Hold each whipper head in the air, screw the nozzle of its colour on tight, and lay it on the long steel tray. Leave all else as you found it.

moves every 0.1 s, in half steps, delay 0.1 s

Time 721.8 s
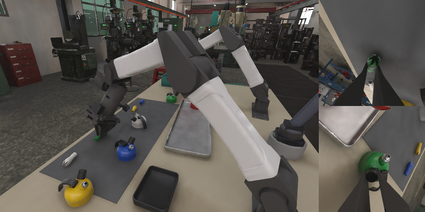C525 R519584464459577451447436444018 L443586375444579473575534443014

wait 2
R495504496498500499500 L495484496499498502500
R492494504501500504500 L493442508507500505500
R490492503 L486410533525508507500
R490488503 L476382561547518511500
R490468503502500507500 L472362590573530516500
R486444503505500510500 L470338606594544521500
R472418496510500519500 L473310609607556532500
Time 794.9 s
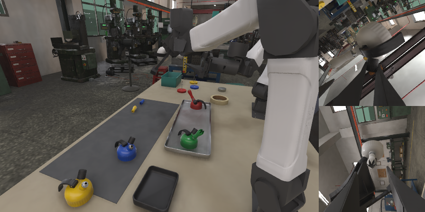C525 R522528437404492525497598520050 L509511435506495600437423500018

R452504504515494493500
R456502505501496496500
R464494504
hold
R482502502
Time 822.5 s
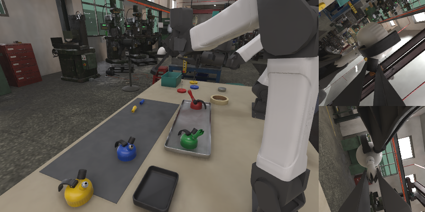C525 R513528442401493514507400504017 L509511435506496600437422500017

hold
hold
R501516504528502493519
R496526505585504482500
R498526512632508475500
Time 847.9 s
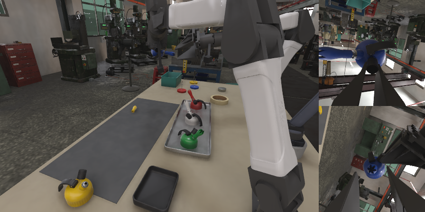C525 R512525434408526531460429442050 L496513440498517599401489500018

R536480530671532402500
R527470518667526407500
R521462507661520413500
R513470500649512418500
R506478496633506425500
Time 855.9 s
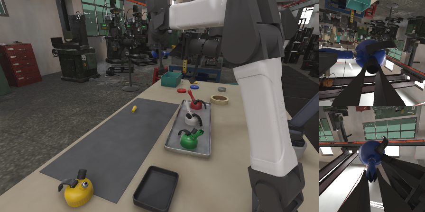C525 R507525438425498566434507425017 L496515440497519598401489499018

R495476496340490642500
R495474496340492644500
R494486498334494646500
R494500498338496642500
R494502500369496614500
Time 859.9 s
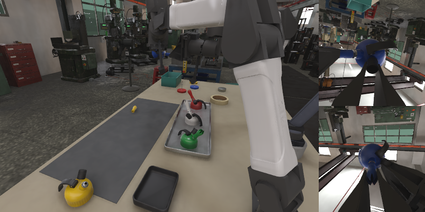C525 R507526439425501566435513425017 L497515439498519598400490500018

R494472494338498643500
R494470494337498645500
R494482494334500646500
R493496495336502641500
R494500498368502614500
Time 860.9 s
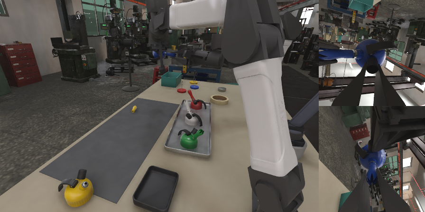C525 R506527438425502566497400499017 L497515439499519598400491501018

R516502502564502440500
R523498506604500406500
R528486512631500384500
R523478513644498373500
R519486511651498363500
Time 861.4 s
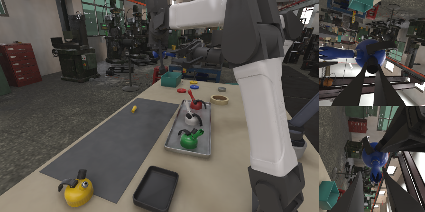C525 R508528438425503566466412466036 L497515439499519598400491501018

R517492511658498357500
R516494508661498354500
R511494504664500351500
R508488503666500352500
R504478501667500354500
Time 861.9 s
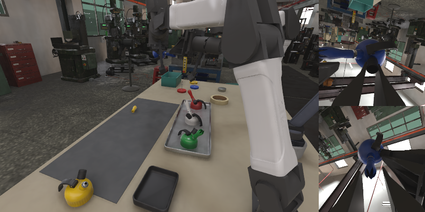C525 R509524438425502567433499425036 L497515439499519598400491501018

R502474501666500358500
R501484498664498359500
R499496496660498362500
R493502489658496363500
R486508484654492368500
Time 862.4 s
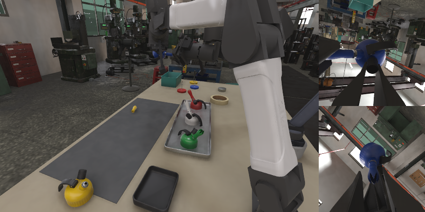C525 R509524437425502566474591468036 L497515439499519598400491501018

R488512485623494394500
hold
hold
hold
R503498497477500522479
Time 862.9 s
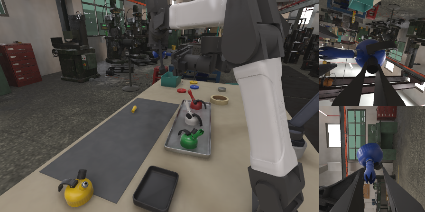C525 R507525436425502566523594523036 L497515439499519598400491501018

R508498503434502559500
R510498508397504592500
R509492512369504616500
R505490508354504628497
R501490503345502635500
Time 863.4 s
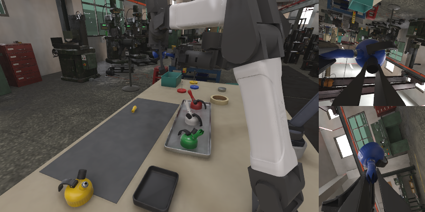C525 R508525437425501566492599490017 L497515439499520598400490501018

R500500500340502636500
R501508498336502636500
R497502497337500639500
R496492494338498642500
R494486494338496642500
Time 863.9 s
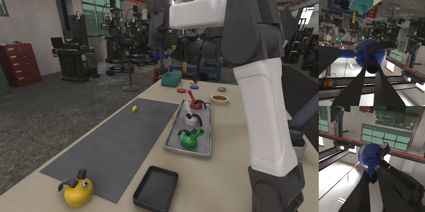C525 R508525438425501566438534429017 L497515439499519598400491501018

R495480492340496642500
R496474494340498644500
R498470495337498645500
R494484498334500646500
R493498502338502642500 L491462501
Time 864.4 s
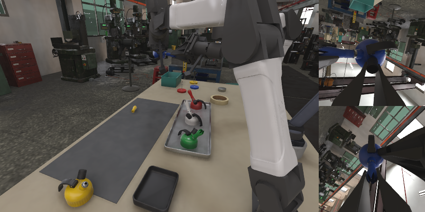C525 R508527438425501566450433445017 L498515439500519598400491501018

R494500504369502614500
R496498505407502581500
R498498506
hold
R502498507486502514519
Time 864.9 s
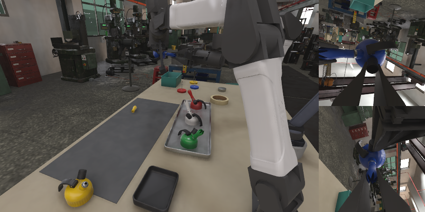C525 R507527438425502566495400497017 L498515439500519598400491502018

R508500507525502479500
R515500505565504443500
R522498510603504410500
R525488513628504387500
R523476513643502375500
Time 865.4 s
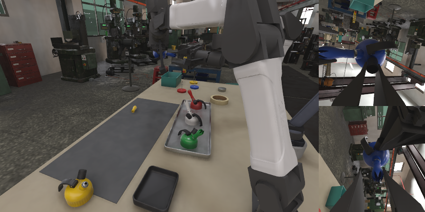C525 R508529438426502567477405478036 L498515439499519598400491501018

R519484511649500364500
R518490509655500358500
R516492510659502353500
R511492506662502352500
R508486503661504354500
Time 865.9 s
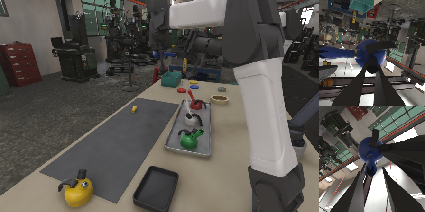C525 R509524438426500567435475428036 L498515439499519598400491501018

R506478500660504356500
R503472499659504360500
R501480496659502360500
R498494493657500361500
R492502487657498361500
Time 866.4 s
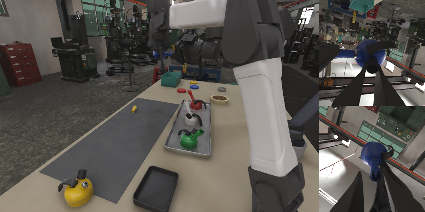C525 R510524438426500567458578453036 L498515439499519598400491501018

R485506482652496368500
R485508482621496395500
R490510486587496425500
hold
R495498490
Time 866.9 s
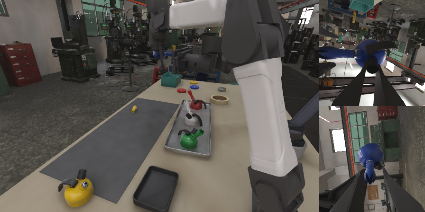C525 R508525436425501566517597518036 L498515439499519598400491501018

hold
R498506493503498497479
R501504503470500525500
R502500511434502559500
R502496511397502590500
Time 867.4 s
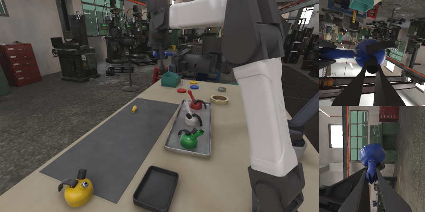C525 R508524436425500566520596522017 L497515439499519598400491501018

R501494509370502613500
R505504504355500624497
R506514502347500630500
R503514499343500635500
R499510496340500636500
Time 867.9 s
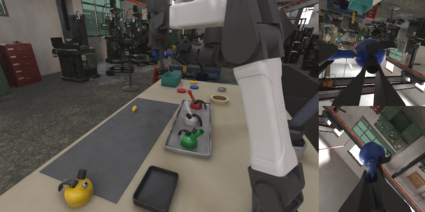C525 R508525438425500566464584459017 L497515439499520598400490501018

R496500492342498637500
R495492492343496639500
R493484491343496641500
R494476494342496643500
R496470494341496647500
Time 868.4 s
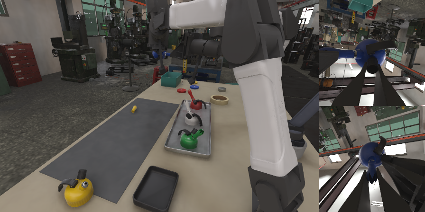C525 R508526438426500567433491426017 L497515439499520598400491501018

R497468497338496648500
R496482499338498650500
R493496502340500644500
R495498502371500617500
R498498506408500584500
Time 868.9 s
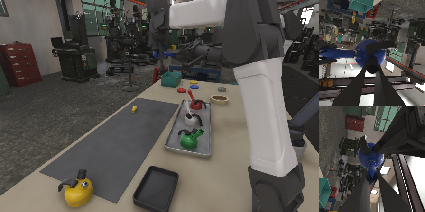C525 R507527438426501567474408472017 L497515439499520598400491501018

R498496506
hold
R500496506487502512519
R504498512521504482500
R509502516557506448500
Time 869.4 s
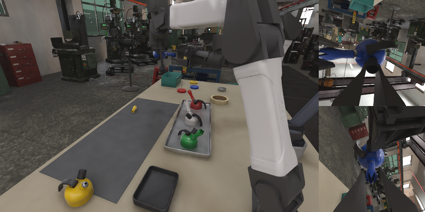C525 R507527438425501567499400500036 L498515439499520598400491501018

R514498514591504418500
R519490511616502397500
R518482509629500385500
R514488509636500377500
R515492505640500372500
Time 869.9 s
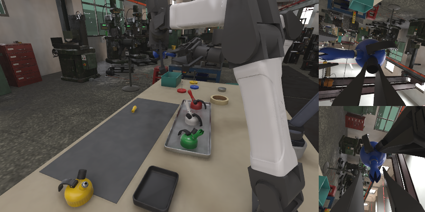C525 R508527439426501567461419458036 L498515439499520598400491501018

R515494505643502369500
R511492506645504369500
R509490505644504371500
R507484505644504373500
R505476504643504375500
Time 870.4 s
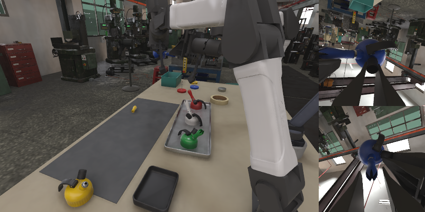C525 R509525438426500567433502426036 L498515439499520598400491501018

R501470498642504377500
R499470496642504377500
R498484493643504375500
R498498493644502371500
R491506488647500370500
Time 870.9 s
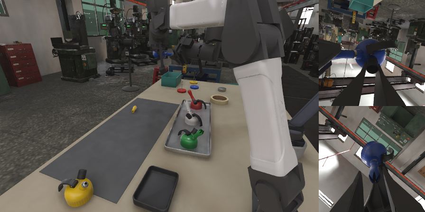C525 R509524438426500567465586462036 L498515439499520598400491501018

R487510483643496375500
R489514483615496399500
R489512483581496429500
R490506486549496458500
R494500487
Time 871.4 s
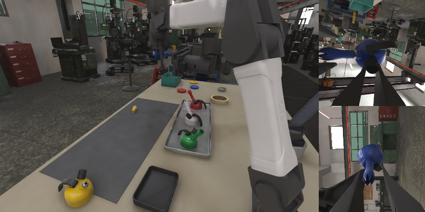C525 R508525437425501566522595524036 L498515439499520598400491501018

R497502490508498495478
R506504496473502522500
R512502502433506555500
R509498505397506586500
R505494508371504609500
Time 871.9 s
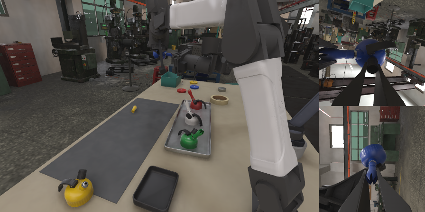C525 R507524436426500567517597519017 L497515439499520598400491501018

R502492505355502624500
R501492503348502632500
R501502498345502635500
R500510494345502635500
R496504492344502637500
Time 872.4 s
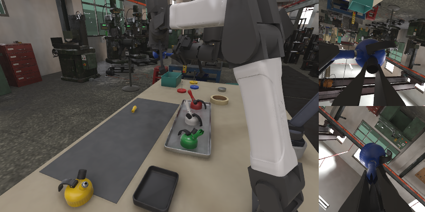C525 R508525438427502568457576451017 L497515439499520598400491501018

R493496489345500642500
R491488488344498644500
R491482488343498645500
R493476491343498647500
R496472492342500649500
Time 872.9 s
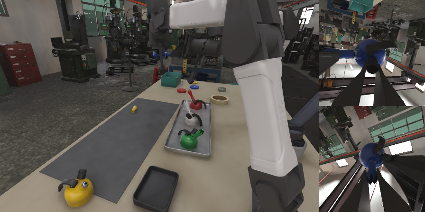C525 R508526438427502568433479429017 L497515439499520598400491501018

R494476494339500650500
R493484495337502652500
R495492496337504652500
R499498496343504645500
R503500499375504616500
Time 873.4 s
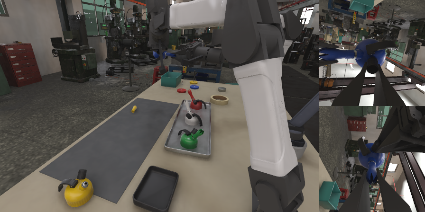C525 R507527437427502568481403483017 L498515439500520598400491502018

R502500501411504583500
hold
hold
R506502502519502483519
R506504500561500443500
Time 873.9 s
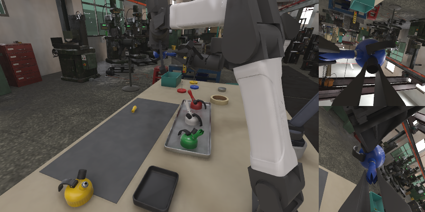C525 R507526437426503568520406526017 L498515439500520598400491502018

R510504502599500408500
R516496508624500385500
R519480511636498377500
R521478514640498370500
R519490513644498365500
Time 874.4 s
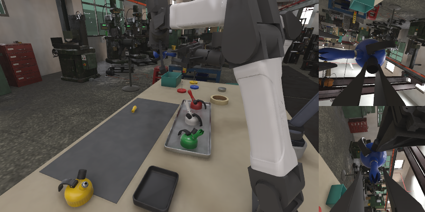C525 R508527437427502569476405478036 L498515439500520598400491501018

R517502512646498359500
R515504512647498357500
R511504510647500357500
R508498507646500361500
R507488505644500365500
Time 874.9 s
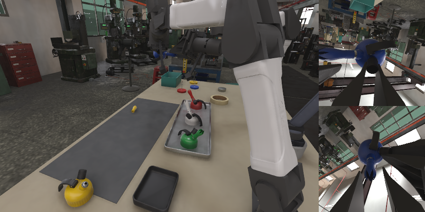C525 R509525438428501569433476430036 L498515439500520598400491501018

R506478500644500367500
R504472499643500369500
R499470496642500371500
R498472493642500371500
R495490490646500368500
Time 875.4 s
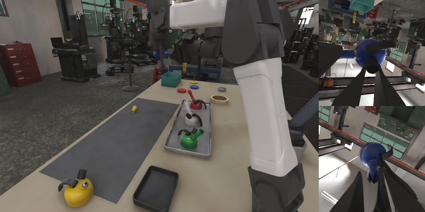C525 R509524438427502569453572448036 L498515439500520598400491501018

R496506488640498370500
R496510488612498396500
R499512491580500427500
hold
hold
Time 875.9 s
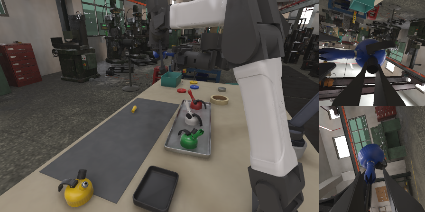C525 R508525437427502568509599506036 L498515439500520598400491501018

R501498504479498516478
R500496513439498550500
R502496513402498582500
R503494510377498605500
R504504506365502615500
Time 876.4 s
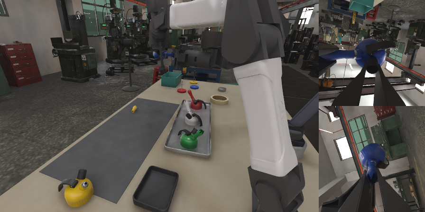C525 R508524437426502568495600492017 L498515439499520598400491501018

R505516504359504619500
R504516501356506622500
R501512498353506624500
R497504497351504629500
R493494495350504633500
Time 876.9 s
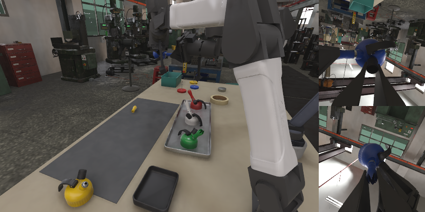C525 R509525438426503567442548434017 L498515439499520598400491501018

R494486494349502635500
R493480495349502637500
R495476496348502639500
R497472497348502639500
R494480498349504637500
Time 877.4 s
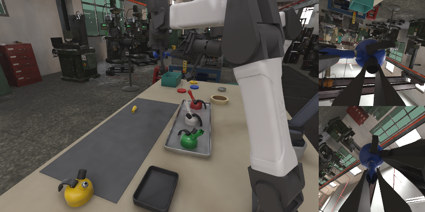C525 R508526438426503567441450437017 L498515439499520598400491501018

R494488498349506635500
R499496497352508634500
R503502497358508629500
R503510497387508602500
R501516498
